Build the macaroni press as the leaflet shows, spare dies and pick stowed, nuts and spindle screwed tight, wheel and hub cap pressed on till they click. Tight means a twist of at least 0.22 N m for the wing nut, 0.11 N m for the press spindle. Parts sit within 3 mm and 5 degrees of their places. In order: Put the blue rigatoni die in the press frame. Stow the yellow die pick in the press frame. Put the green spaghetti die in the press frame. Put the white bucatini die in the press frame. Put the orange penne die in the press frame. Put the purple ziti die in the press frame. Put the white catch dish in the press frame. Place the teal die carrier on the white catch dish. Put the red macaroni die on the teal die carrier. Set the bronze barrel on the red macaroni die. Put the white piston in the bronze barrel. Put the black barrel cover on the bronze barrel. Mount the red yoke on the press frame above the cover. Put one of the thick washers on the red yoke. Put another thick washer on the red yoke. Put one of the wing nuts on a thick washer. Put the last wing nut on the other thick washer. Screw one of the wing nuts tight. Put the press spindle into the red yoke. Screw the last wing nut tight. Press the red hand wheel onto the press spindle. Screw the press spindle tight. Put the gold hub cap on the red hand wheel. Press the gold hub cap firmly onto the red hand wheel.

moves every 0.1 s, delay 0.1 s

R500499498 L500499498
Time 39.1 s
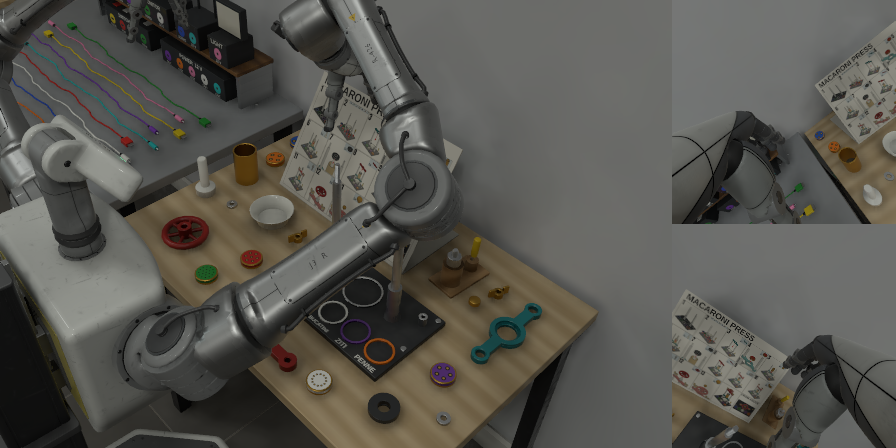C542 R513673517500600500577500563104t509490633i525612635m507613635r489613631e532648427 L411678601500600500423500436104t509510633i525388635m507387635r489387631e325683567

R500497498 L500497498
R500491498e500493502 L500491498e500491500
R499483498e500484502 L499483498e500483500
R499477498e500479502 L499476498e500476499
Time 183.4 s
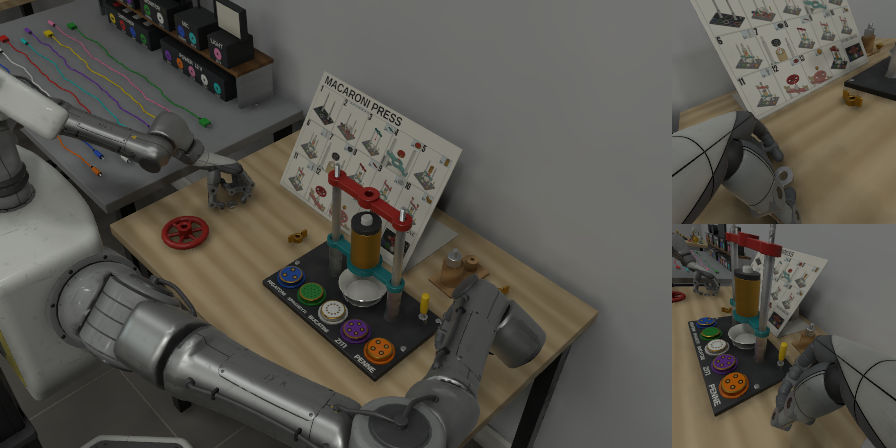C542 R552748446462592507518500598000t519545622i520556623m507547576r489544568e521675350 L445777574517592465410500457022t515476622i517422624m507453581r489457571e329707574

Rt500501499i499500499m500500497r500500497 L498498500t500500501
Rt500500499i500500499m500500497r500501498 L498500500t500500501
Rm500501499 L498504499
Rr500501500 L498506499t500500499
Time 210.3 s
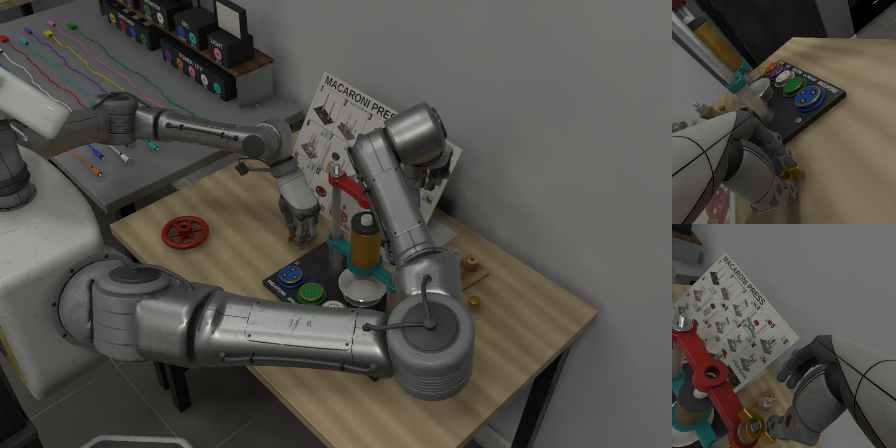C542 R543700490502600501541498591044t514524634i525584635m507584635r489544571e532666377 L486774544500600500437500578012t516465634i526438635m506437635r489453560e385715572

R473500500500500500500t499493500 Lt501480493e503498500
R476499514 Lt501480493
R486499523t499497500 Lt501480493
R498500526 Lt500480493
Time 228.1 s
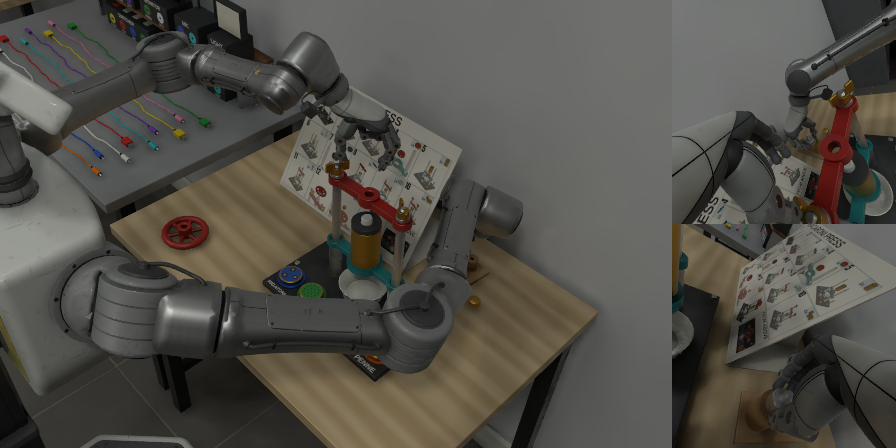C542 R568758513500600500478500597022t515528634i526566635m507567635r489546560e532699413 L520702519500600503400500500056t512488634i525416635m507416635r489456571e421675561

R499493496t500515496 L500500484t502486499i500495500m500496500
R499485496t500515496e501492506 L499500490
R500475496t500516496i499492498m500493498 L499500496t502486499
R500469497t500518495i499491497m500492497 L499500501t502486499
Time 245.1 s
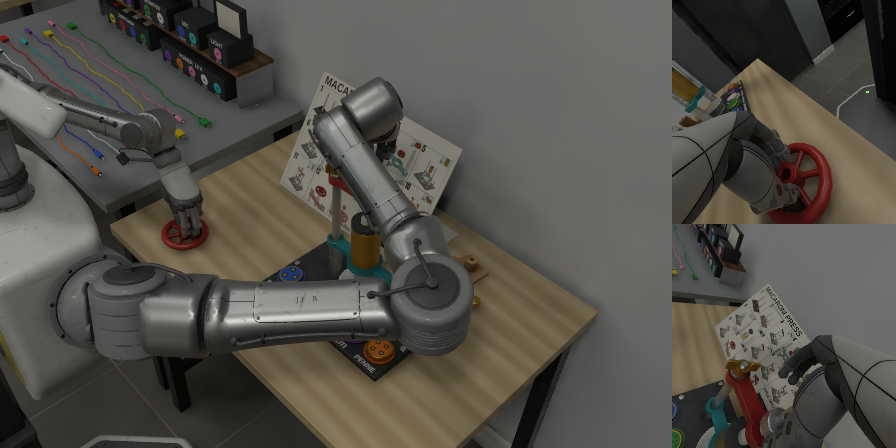C542 R522699508500600500522500597071t511504634i526591635m506591635r489543571e535667397 L421771548500600500438500578023t515469635i526430636m506430635r489453560e323700574

R494500503t502513500 Lt501477493
R490500506t502514500 Lt500480494i499511497m500508497
R490500510t502515500 Lt500484495i499510497m500506497
R493500513t503516500 Lt499484495
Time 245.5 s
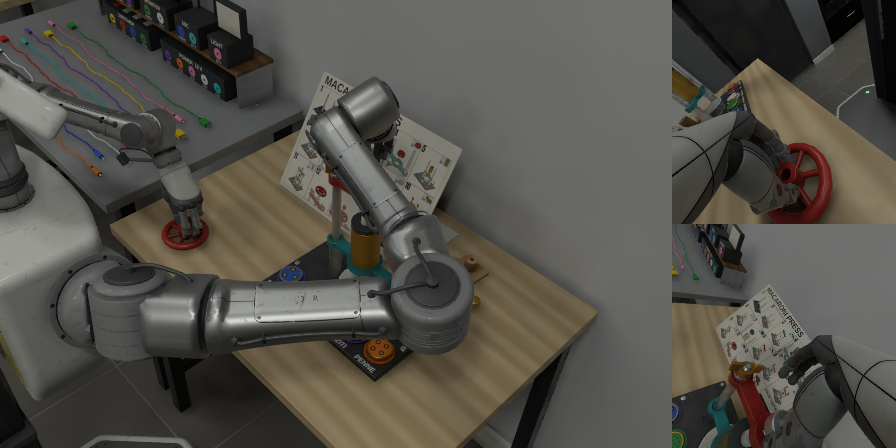C542 R519699509500600500522500597070t511505633i526591635m506591635r489543571e535667400 L421771547500600500438500578023t515469635i526430636m506429635r489453560e323700574

R499500513t503517500 Lt499484495m500506498
R506500512t503516500 Lt499484495
R510500508 Lt500481495i498511497m500507498
R511500503t499496501 Lt500479494i498512496m500508497
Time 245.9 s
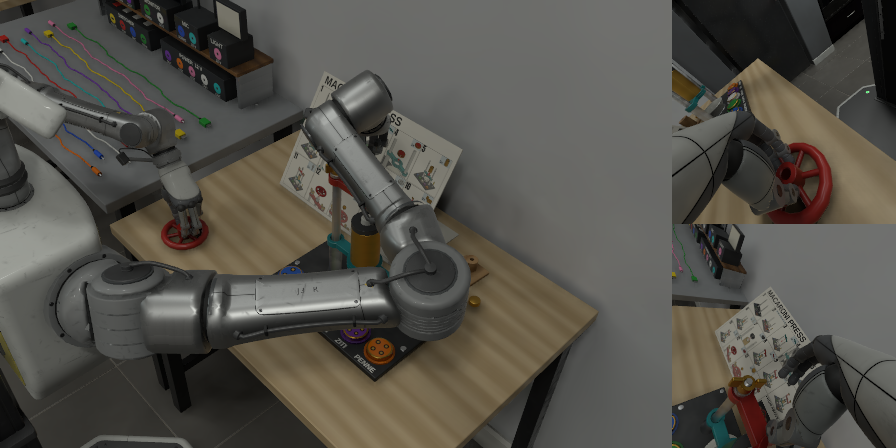C542 R520700515500600500522500597054t514521634i526591635m506591635r489543571e535668405 L421771548500600500438500578023t515469634i526430636m506429635r489453560e323700574

R512500499t498490501 Lt500477493i497513496m500509497
R513500496t498490500 Lt500477493
R513501492t498489500 Lt500477493
R510501488t498488500e500498489 Lt500477493i498513496
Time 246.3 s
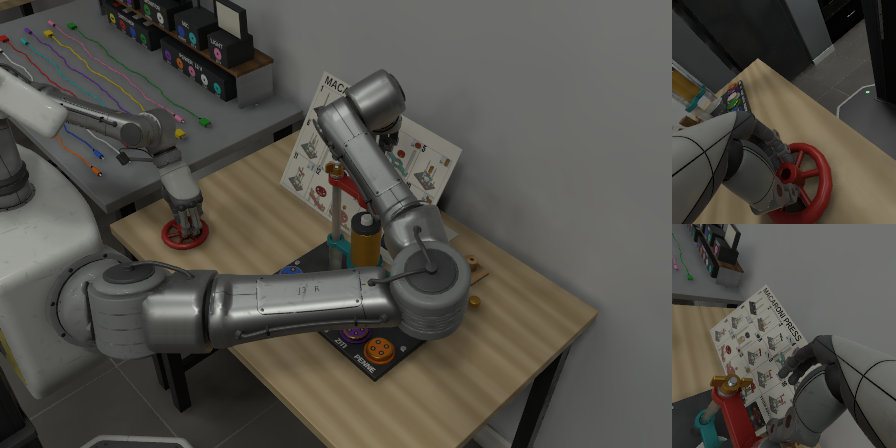C542 R525700515500600500522500598055t513520634i526591635m506591635r489543571e535669403 L421771548500600500438500578023t515469634i526430636m506429635r489453560e323700574

R506501486t498486500 Lt500477493
R500501485t497484499 Lt500477493
R493501485t497482499 Lt500477493
R488501487t497481499 Lt500477493
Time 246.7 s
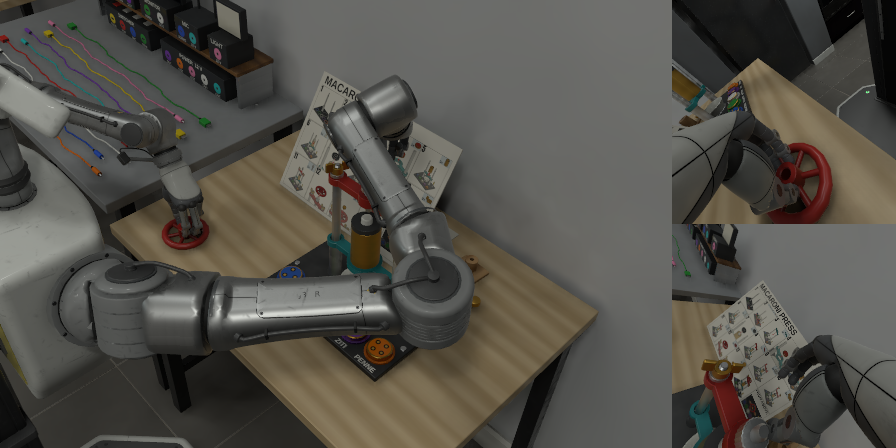C542 R528700511500600500522500598057t513518634i526591635m506591635r489543571e535668398 L421771548499600500438500578023t515469634i526430636m506430635r489453560e323700574

R483500492t498486499 Lt500477493
R483500498 Lt499480494i498511496m500507497
R486501502t501505501 Lt499484496i498510497m500506498
R488501505t501510501 Lt499484496
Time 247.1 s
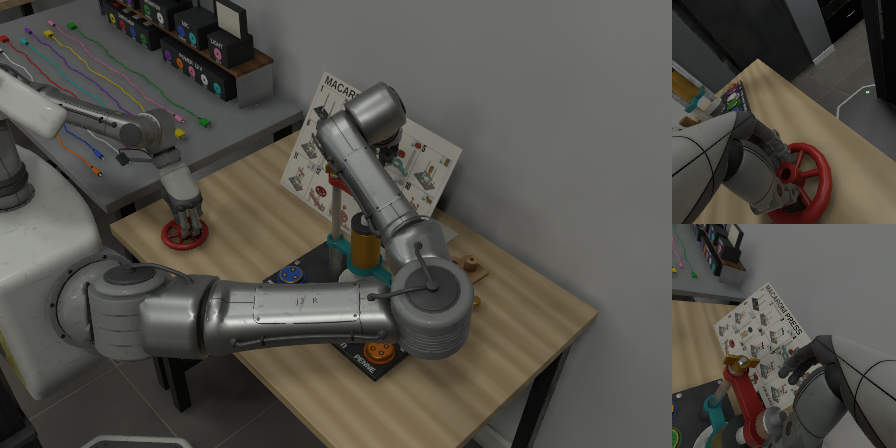C542 R522701508500600500522500598075t510500633i526591635m506591635r489543571e535668398 L421771548500600500438500578023t515469634i526430635m506429635r489453560e323700574

R490501508t502510501 Lt499482495i498511497m500507498
R494500510t502510500 Lt499479494i498512497m500508497
R498500511t502511500 Lt499481494i498511497m500507497
R504500511t502513500 Lt499484495i498510497m500506498
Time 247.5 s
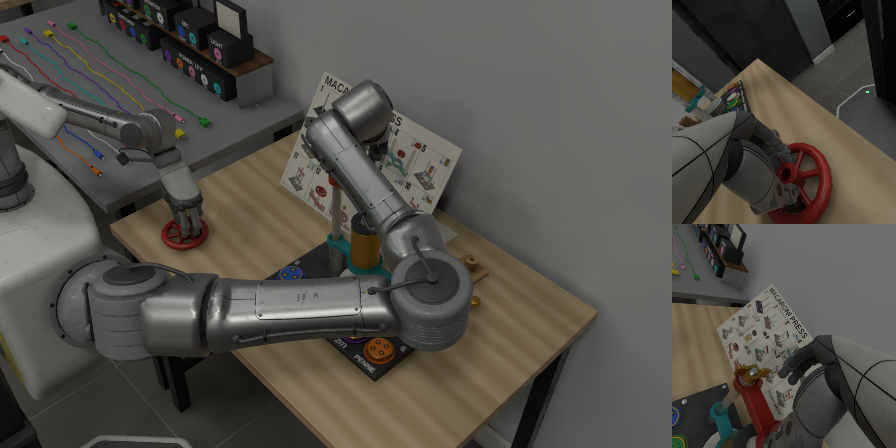C542 R518702512500600500522500597072t511503633i526591635m506591635r489543571e535669403 L421771548500600500438500578023t515469635i526430636m506429635r489453560e323700574

R510500509t502513500 Lt499482495i498511497m500507498
R514500505t501509500 Lt499479494i498512496m500508497
R516500500 Lt500477493i498513496m500509497
R517500496t500499501 Lt499477493
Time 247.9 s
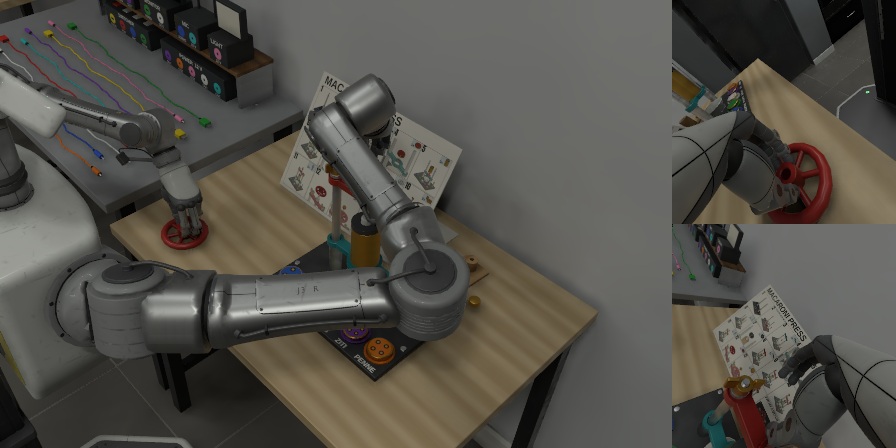C542 R522702516500600500523500597056t513518633i526591635m506591635r489543571e535669405 L421771548500600500438500578023t515469635i526430636m506429635r489453560e323700574

R522500491t499496501 Lt499477493
R522500486t499493501 Lt499477493
R510500478t499492500 Lt499477493
R494499474 Lt499477493
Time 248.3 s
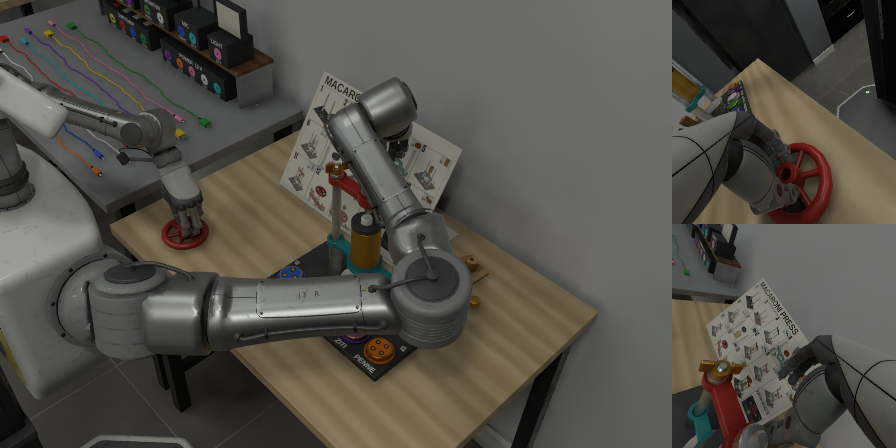C542 R530702512500600500522500598060t513515634i526591635m506591635r489543571e535669398 L421771548500600500438500578023t515469635i526431636m506430635r489453560e323700574

R479499480e499496484 Lt499477493
R473499487t500498500e499496494 Lt499477493
R480499489t500499500e499497495 Lt498484496i498510497m501506498
R491499488 Lt498483495
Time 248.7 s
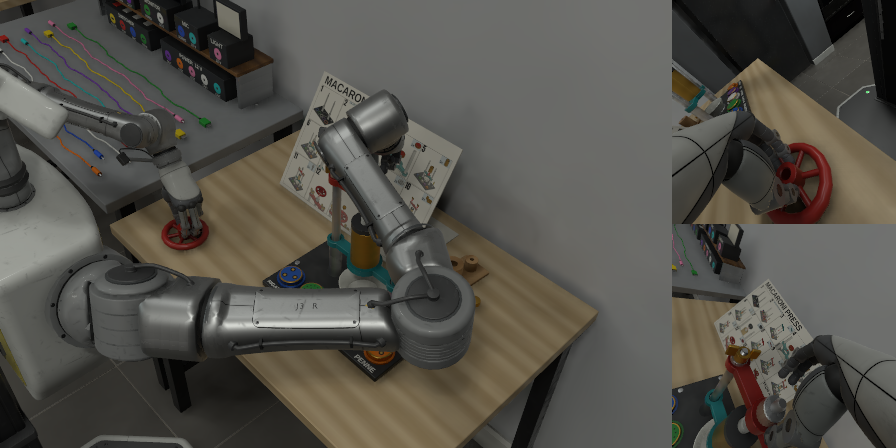C542 R521702504500600501522499598064t512511634i526591635m506591635r489543571e535668392 L421771548500600500438500578023t515469635i526431636m506429635r489453560e323700574

R498499491 Lt499480494i498511496m500508497
Lt499478493i498512496
Lt499480494i498511497
Lt499478493i497512496
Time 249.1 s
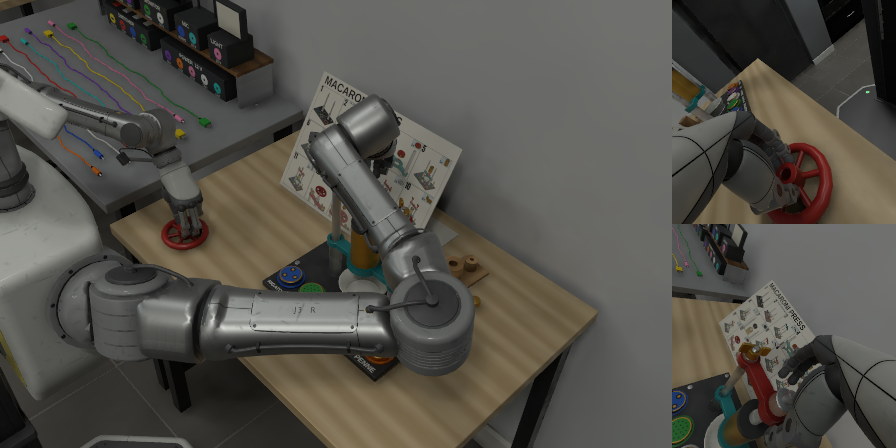C542 R521702501500600501522499598064t512511634i526591635m506591635r489543571e534667390 L421771548500600500438500578023t515469635i527431635m507429635r489453560e323700574

R500500499t500502500i500498500m500498500 Lt499477493i497513496m500509497
R502500498t501504500i500495500m500495500 Lt499477493
R503499498i500495500 Lt499477493
Rt501504500i500495500m501495500 Lt499477493
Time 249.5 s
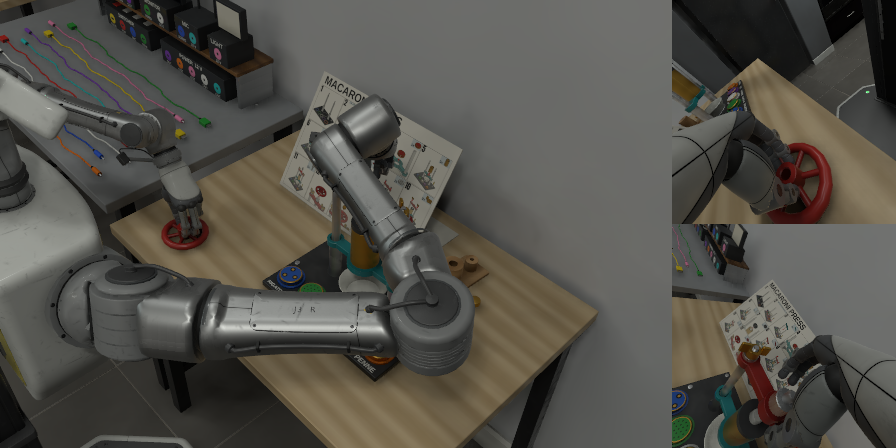C542 R521702501500600500522500598058t512513634i526588635m506588635r489543571e534667390 L421771548500600500438500578023t515469635i526430635m507429635r489453560e323700574

Rt501504500i500495500m501495500 Lt499477493
Rt501504500i500495500m500495500 Lt499477493
Rt501504500i500495500m500495500 Lt499477493
Rt501504500i500495500m500495500 Lt499477493
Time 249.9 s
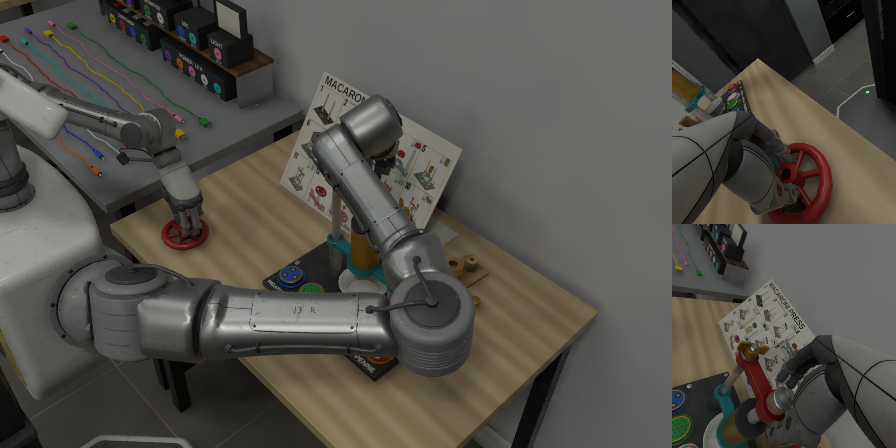C542 R521702501500600500522500598048t513518634i526582635m507582635r489543571e534667390 L421771548500600500438500578023t515469635i526430635m507429635r489453560e323700574

Rt501504500i500495500m500495500 Lt499477493
Rt501504500i500495500m500495500 Lt499477493
Rt501504500i500495500m500495500 Lt499477493
Rt501504500i500495500m500495500 Lt499477493
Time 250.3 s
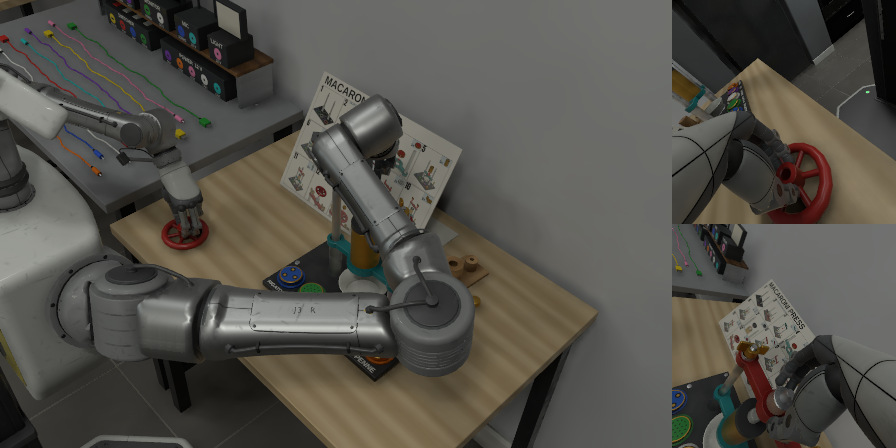C542 R521702501500600500522500598037t514523634i526575635m507576635r489543571e534667390 L421771548500600500438500578023t515469635i526430635m507429635r489453560e323700574

Rt501504500i500495500m500495500 Lt499477493m500509496
Rt501504500i500495500m500495500 Lt499477493
Rt501504500i500495500m500494500 Lt499477493
Rt501504500i500499500m500500499 Lt499477493
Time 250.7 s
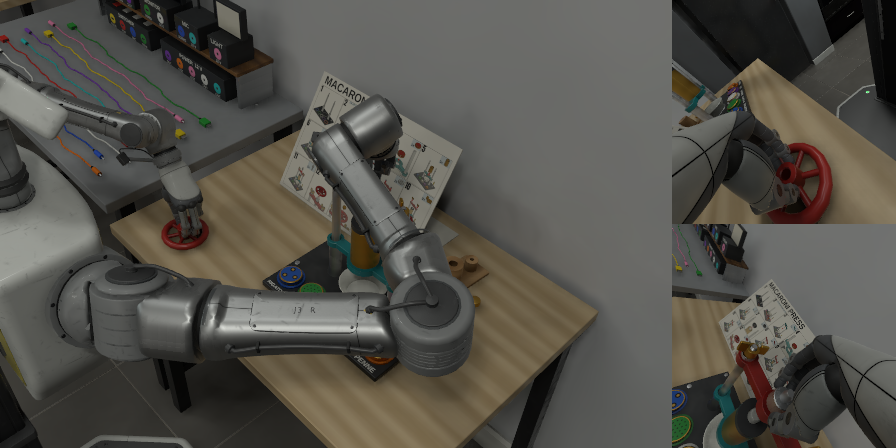C542 R521702501500600500522500598027t515527634i526570636m507571636r489543571e534667390 L421771548500600500438500578023t515469635i526430635m507429635r489453560e323700574

Rt501504500 Lt499477493
Rt500507499i499495499m500494498 Lt499477493
Rt501518495i498488497m499487496r500501497 Lt499477493
Rt503528490i497483494m499483494r500500497 Lt499477493
Rt503529489i497483494m499483493r500500497 Lt499477493
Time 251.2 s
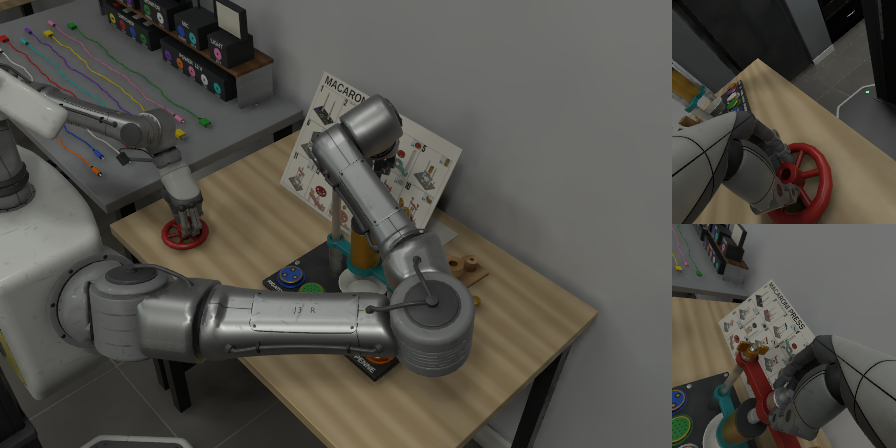C542 R521702501500600500522500598022t515530634i526568636m507569635r489544569e534667390 L421771548500600500438500578023t515469635i526430635m507429635r489453560e323700574

Rt503530489i498483494m499483493r500500497 Lt499477493
R500499498500501500500t503530489r500500497 Lt499477493
R500499498500504500500t503530489r500500497 Lt499477493
R500499499500507500500t503530489r500501497 Lt499477493
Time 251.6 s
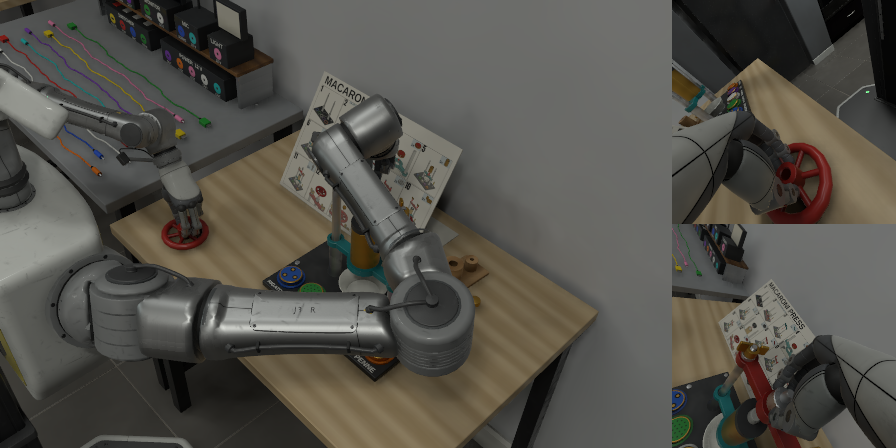C542 R521702501500600500523500597021t515531634i527567636m506569635r489544566e534667390 L421771548500600500438500578023t515469635i526430635m507429635r489453560e323700574

R500499499500512500500t502530489r500501497 Lt499477493
R500499499500516500500t502530489r500501497 Lt499477493
R499499499500517500500t502530488 Lt499477493
R499499498500517500500t502530488r500501498 Lt499477493
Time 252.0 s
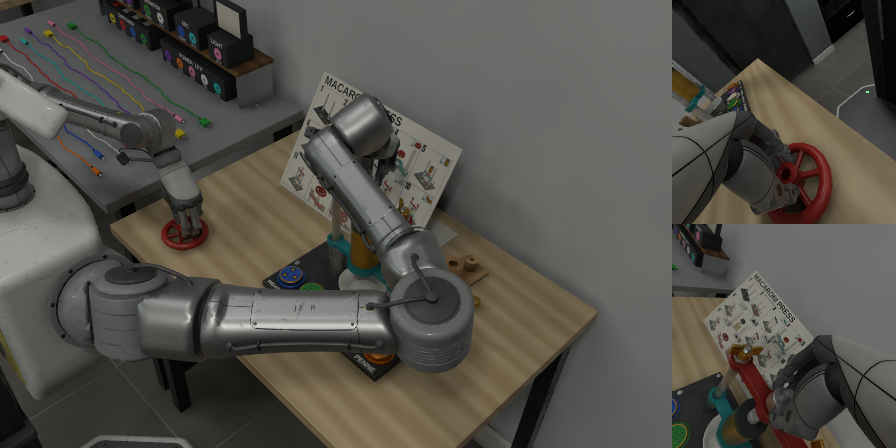C542 R522702501500600500542500591021t515531634i527567635m506568635r489545562e535667393 L421771548500600500438500578023t515469635i526430635m507429635r489453560e323700574

R499499498500518500500t502530488 Lt499477493
R499499499500518499500t502530489i496483494r500502499 Lt499477493
R499499499500518499500t502530489 Lt499477493
R500499499499518500500t502530489 Lt499477493
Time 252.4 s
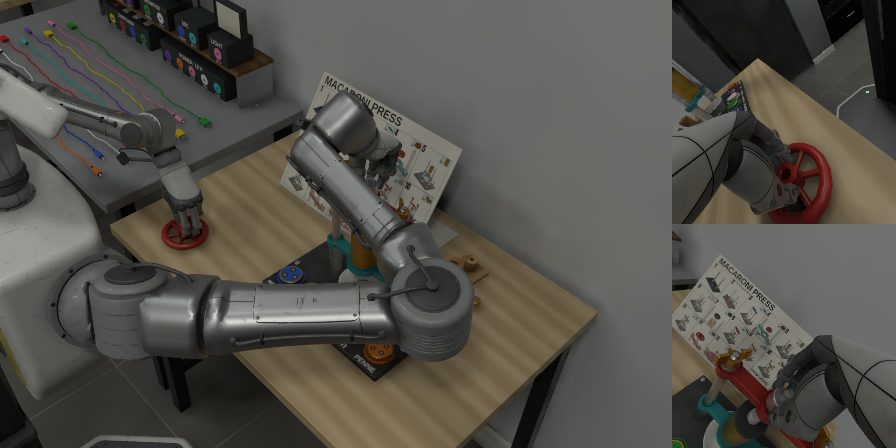C542 R522702501500600501564499577021t515531634i526567636m506568635r489546560e535667398 L421771548500600500438500578023t515469635i526430635m507429635r489453560e323700574

R500499498499517500500t502530489 Lt499477493
R500499498500517500500t502530489 Lt499477493
R499499498500518500500t502530489e499496518 Lt499477493
R499499498500518500500t502530489 Lt499477493
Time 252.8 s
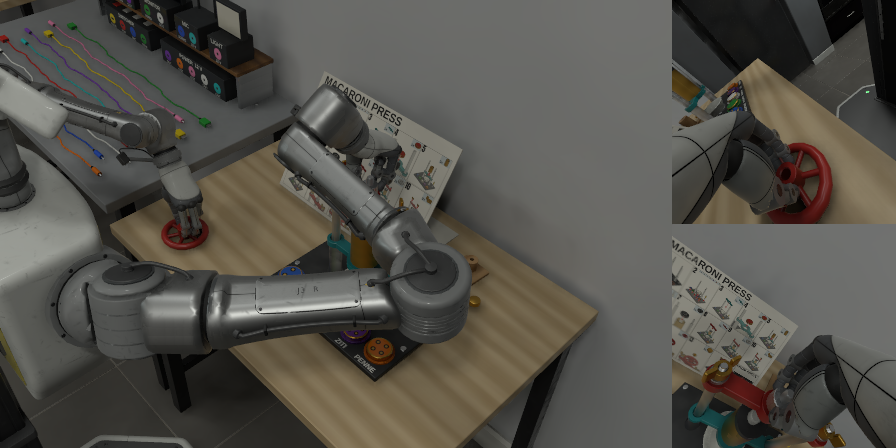C542 R522702501500600500582500557021t515531634i526567636m506568635r489547560e535666405 L421771548500600500438500578023t515469635i526430635m507429635r489453560e323700574

R499499498500517500500t502530489 Lt499477493
R499499498500517500500t502530489e497489517 Lt499477493
R499499498499517500500t501530489e496481516 Lt499477493
R499499498499514500500t501530489e496480512 Lt499477493
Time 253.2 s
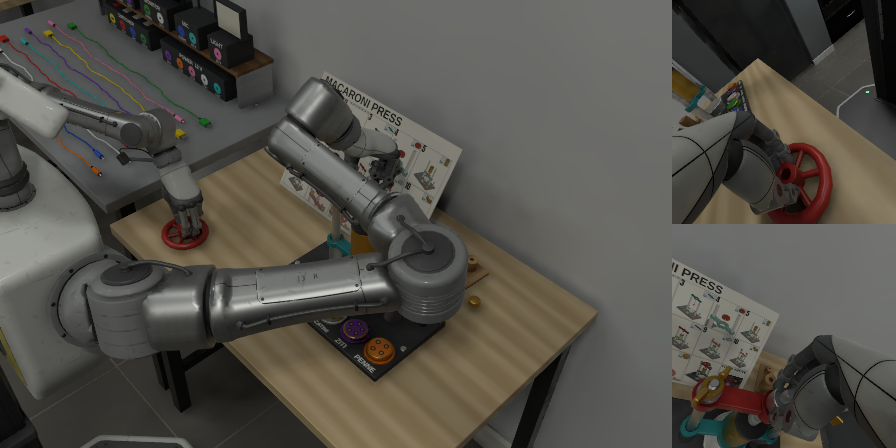C542 R522702501500600501594499534021t515531634i526567636m506568636r489547560e534662411 L421771548500600500438500578023t515469635i526430635m507429635r489453560e323700574

R499499498500510500500t501530489e496484509 Lt499477493
R499499498500507500500t501530489 Lt499477493
Rt501530489m500484493 Lt499477493
Rt501530489 Lt499477493
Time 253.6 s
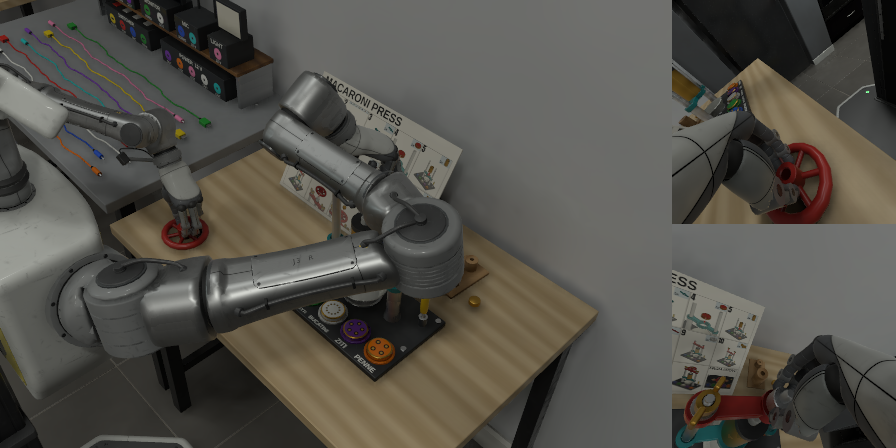C542 R522703501501600500598499521021t515531634i526567636m506568636r489547560e533657414 L421771548500600500438500578023t515469635i526430635m507429635r489453560e323700574

Rt501530489 Lt499477493m500509497
Rt501530489 Lt499477493
R499499498500500501500t501530489 Lt499477493
R499499498500503501500t501530489e498493503 Lt499477493
R499499499500506500500t501530489e497488506 Lt499477493
R499499499500511500500t501530489e495484510 Lt499477493
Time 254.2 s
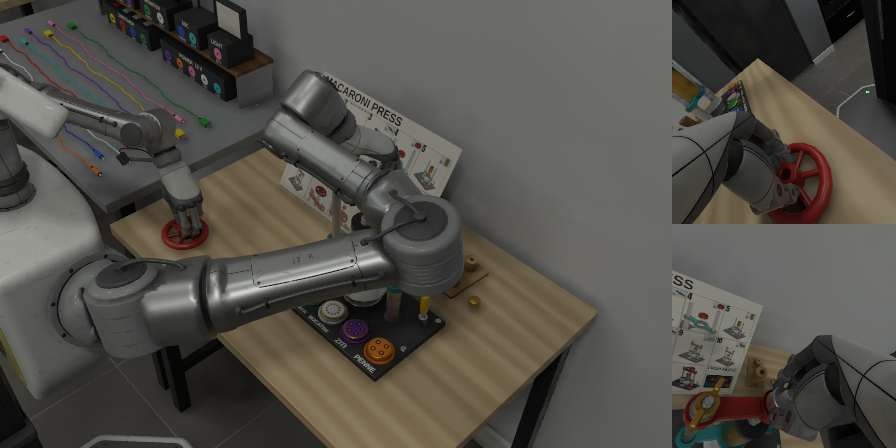C542 R522703501501600500598499517021t515531634i526567636m506568636r489547560e532655415 L421771548500600500438500578023t515469635i526430635m507429635r489453560e323700574

R499499498500514501500t501530489e493482513 Lt499477493
R499499499500515501500t501530489e493482513 Lt499477493
R499499499500513500500t500530489e493483512 Lt499477493
R499499498500509500500t500530489e494486509 Lt499477493
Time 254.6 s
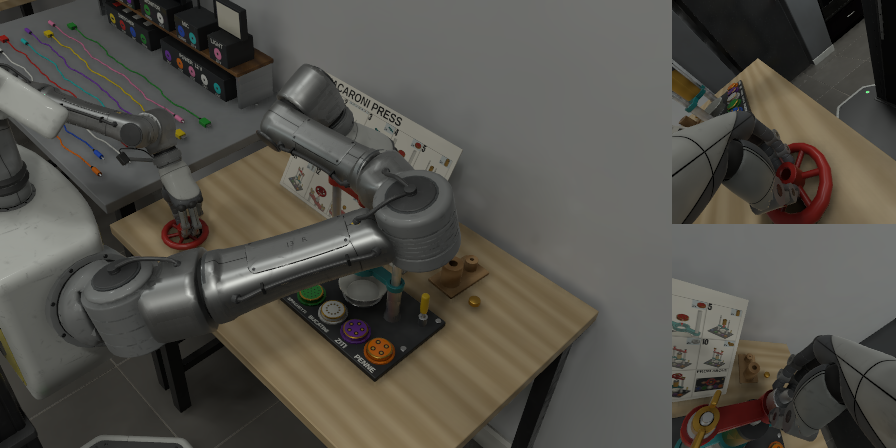C542 R522703501500600500600500498021t515531634i527567636m506569636r489547560e529647419 L421771548500600500438500578023t515469635i526430635m507429635r489453560e323700574

R499499498500506500500t500530489 Lt499477493
Rt500530489 Lt498477493
Rt500530489 Lt498477493
Rt500530489 Lt498477493
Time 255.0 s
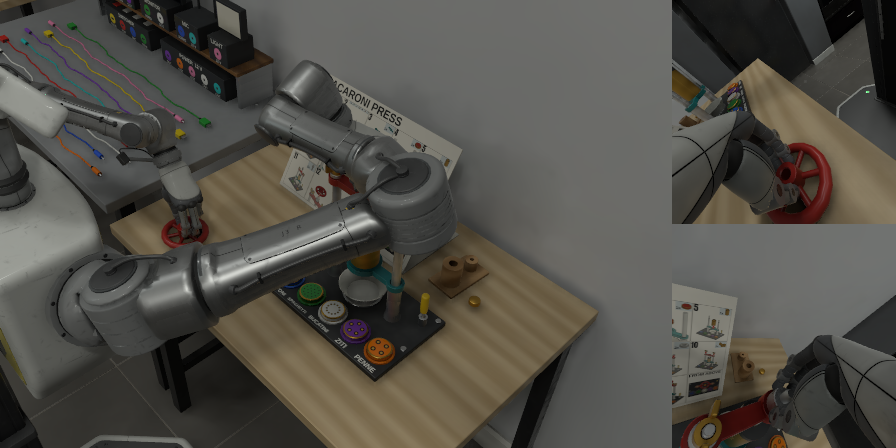C542 R522703501501600500600499492021t515531634i527566636m506569636r489547560e529645420 L421771548500600500438500578023t515469635i526430635m507429635r489453560e323700574

Rt500530489 Lt498477493
Rt500521493i497488496m500488496e498497502 L500498499t498477493
R499498498t500506499i499497499m500496499 L500490499t498477493
R499497498500501501500t500499500i500501500m500501500e497492501 L501480498t498481494i498511497m500508497
Re496490502 L508468494500499500500t498483495i499510497m500507498
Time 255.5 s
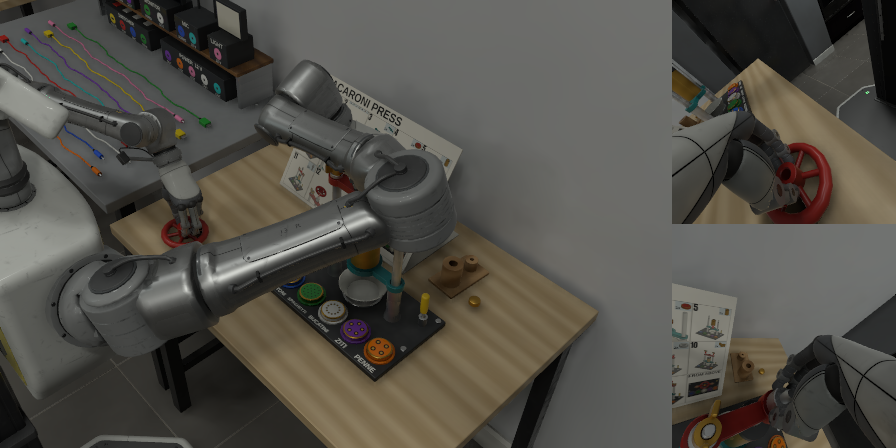C542 R522702501501600500600499492023t515530634i527567636m507570636r489547560e528642420 L421769548500600500438500578023t515469635i526430635m507429635r489453560e323698575

R499496498i500501500e495489503 L517460489500497500500t498483495
R499489498t500499500m500500499e494484500 L524458485500497500500t498480494i498511497m499508497
R500481498t499497499i499502499m500502499e492479497 L529458483500497500500t498478493i497512496m499509496
R500473498500500500500t499494500i499508499m500506499r500498504e491480498 L532458482500497500500t499477493m499510496
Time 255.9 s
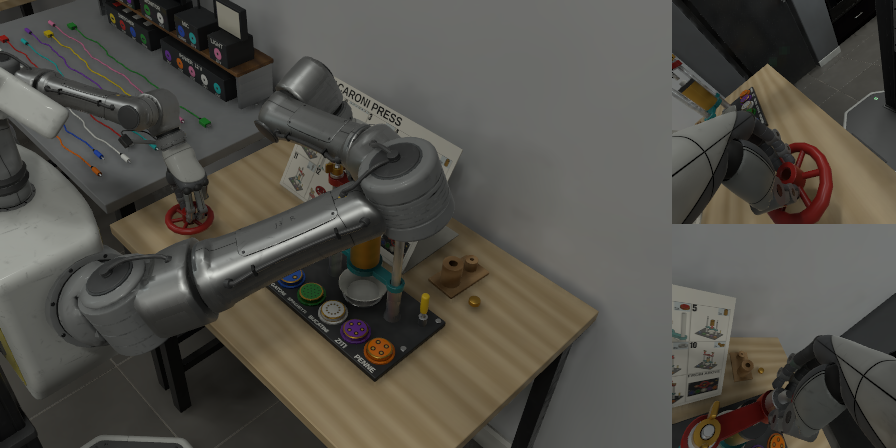C542 R522699501500600500600500491026t515529634i527570636m507571636r489547560e525635419 L429753543499600500435500576023t515469635i527430636m507429635r489453560e331694578

R503471499500499500500t499492500i499511500m500509500r500499505 L533459482500497499500t499477493
R516476500500495500500t498491500i499511500m500510500r500499506 L533459483t499477493
R530484501500490500500t499493500i499508500m500508500r500499506 L533459484500499500500t499477493
R544495500500486500500r500499505 L534459484t498477493
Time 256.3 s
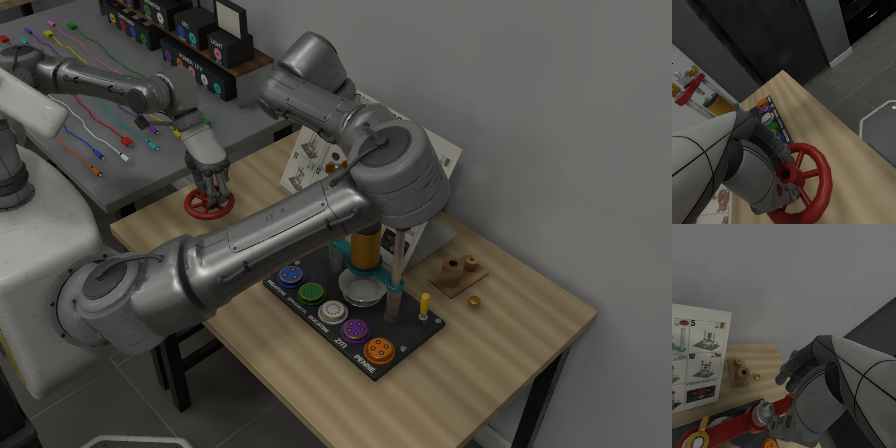C542 R526689502500600500600500496046t513519634i526581635m507582636r489545566e524632415 L443735536500600500432500574023t515469635i526431635m506430635r489453560e348691582

R551505499500483500500r500498504 L534459484t498477493
R553514499501481499500 L533459485500502499500t498478493
R552520498501481499500 L533458486500503499500t498478493
R549525497501481499500 L533459487500503500500t498477493
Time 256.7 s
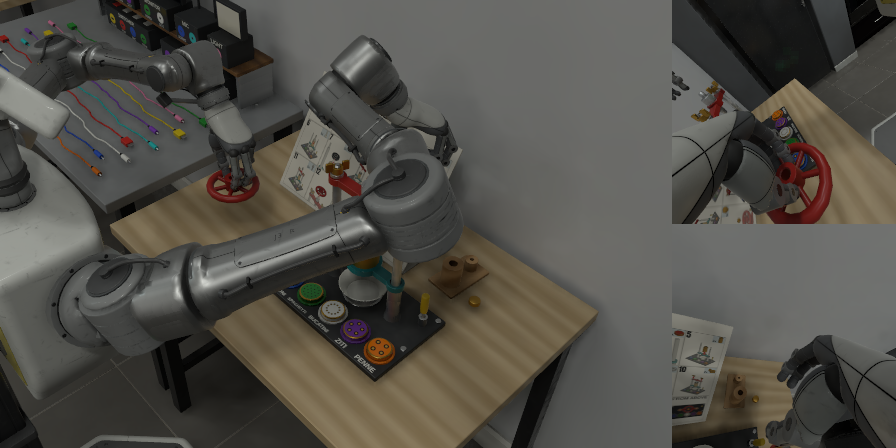C542 R548692502500600499598501522052t513517634i525585635m507585635r489543571e529640405 L458718530500600500434499575023t515469635i526431635m506430635r489453560e367685583

R547528497501481499500 L534460488500503500500t498477493
R544532497501481500500 L535460488500503499500t498477493
R541535497501482500500 L536461487500503499500t498477493
R537539496502482499500 L537464486500503499500t498477493
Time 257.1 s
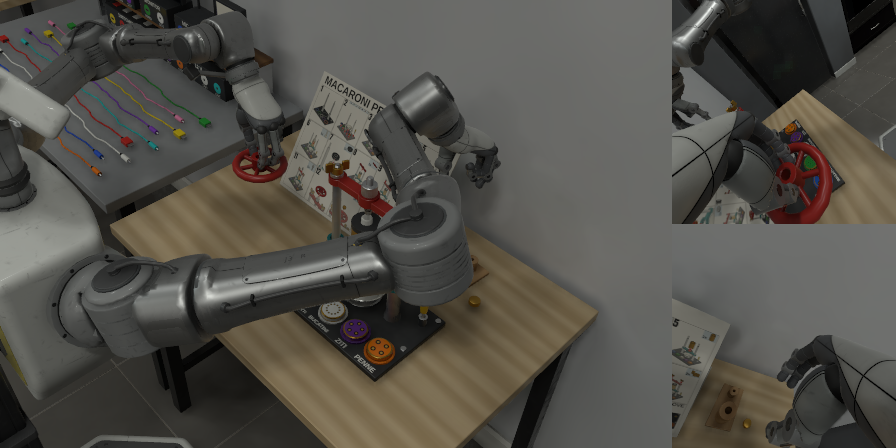C542 R568705501499600499588501548052t513516634i525585635m507585635r489543571e532650399 L473701525500600500437499578023t515469635i526431635m506430635r489453560e387676579

R534543495502482499500 L539468485t498477493e546479483
R529547495501482499500 L541472482500499499500t498477493e543481481
R523549495501482499500 L543476480500497499500t498477493e543483478
R514551495501483499500 L544483479500494499500t498477493e541484476
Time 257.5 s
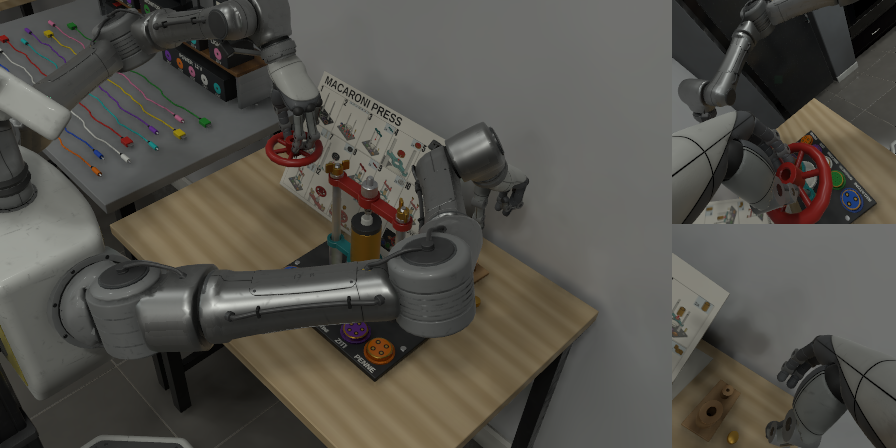C542 R582724499500600499572501570052t513516634i525585635m507585635r489543571e534661398 L491688517499600500438500578023t515469635i526431635m506430635r489453560e406667571

R506554494501485500500 L544488477500491499500t498478493
R497555494500487500500 L544493475500489499500t498478493
R490553495500490500500e501526502 L543497475500488499500t498477493
R484549496501493499500 L536504478500488499500t498477493
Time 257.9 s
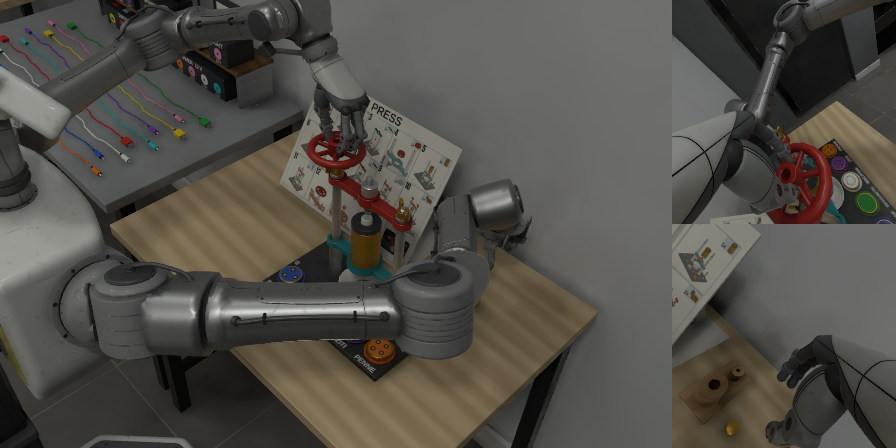C542 R585747497500600499555501583052t513516634i525585635m507585635r489543571e535672398 L511684507499600500428499570023t515469635i526431635m506430635r489453560e422662559

R483543497501495499500 L526508483500490498500t498477493
R489530498 L513510491500494498500t498478492
R495519500 L502511498t498478492
R497508501 L498507501t497478493
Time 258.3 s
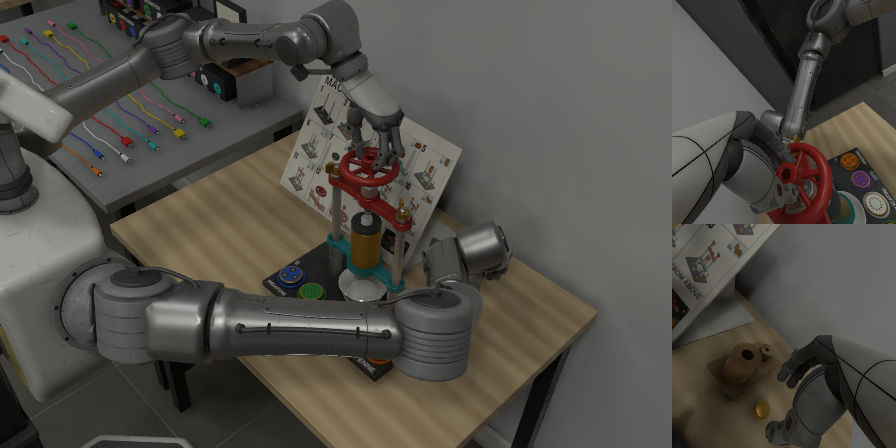C542 R580763496500600500550500586052t513516634i525585635m507585635r489543571e535681397 L522688501499600500421499561023t515469634i526431635m506430635r489453560e427663554

Lt497478493
L498499500t497478493
Lt497477493
Lt497477493
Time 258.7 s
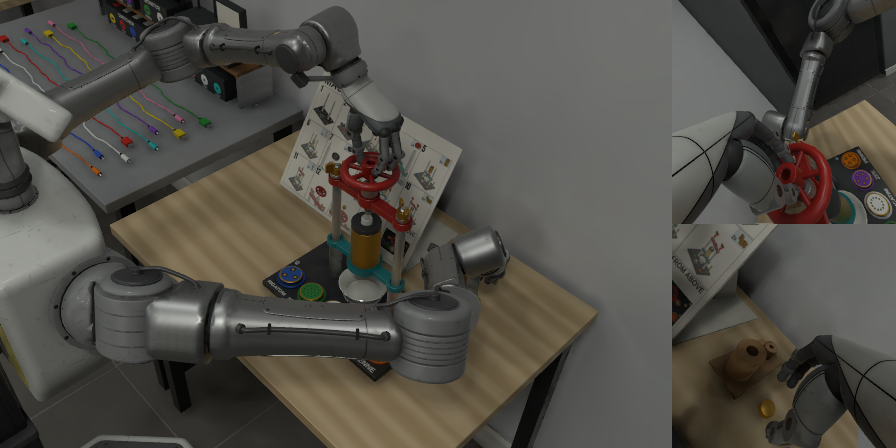C542 R580765496500600500550499586052t513516634i525585635m507585635r489543571e535681397 L521689501500600500421500561023t515469634i526431635m506430635r489453560e427664555

Lt497478493
L497499501t497477493
R497498501 L497498502t497477493
L497498501t497477493
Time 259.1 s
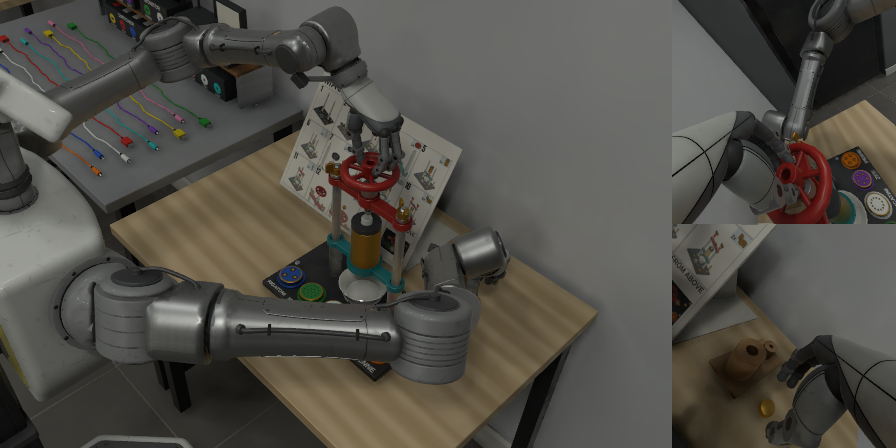C542 R580765496500600500550500586052t513516634i525585635m507585635r489543571e535681397 L521689501500600500421500561023t515469634i526431635m506430635r489453560e427664555

Lt497477493
Lt497478493
Rt500501500m500499500 Lt497478493
R499502499t501504500i500496500m500496500 L499501500t497477493e502499499
